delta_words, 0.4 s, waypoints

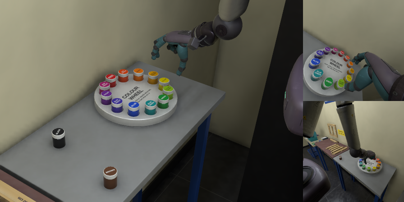R 79 600 1090, -22 96 17, -77 -27 58, 75, tips 15 2 124, 24 92 125, 7 92 125, -10 40 66, -21 39 59. Camera 1612, 3 56 83, 100 -5 0

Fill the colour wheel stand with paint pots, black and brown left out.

done
